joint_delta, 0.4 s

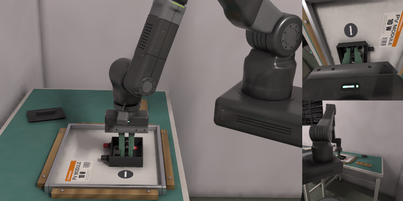R joints -63 58 100 0 22 -61, 316 353 763, 0 0 -100, 83 55 0, 11. Torso joints 491. Camera -232 1139 1299, 48 -80 -37, -85 -53 3

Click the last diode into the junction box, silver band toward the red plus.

R500499501500501500515
